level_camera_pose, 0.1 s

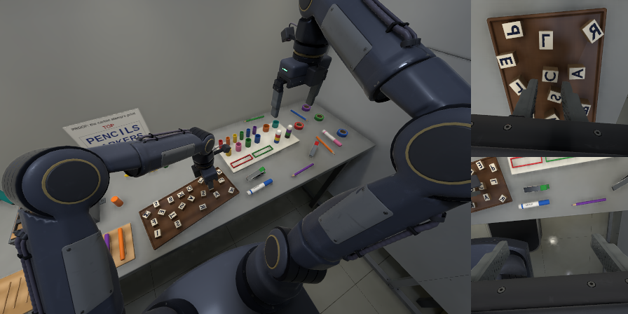R 156 271 413, 0 100 0, 89 0 46, 110. L -105 585 370, 0 100 0, 46 0 -89, 31. Base. Camera 648, 0 76 65, 100 0 0
R539568353500600500589500546110 L474646342500600500546500411031 B500500500

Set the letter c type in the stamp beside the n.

L475649343500600500546500411031
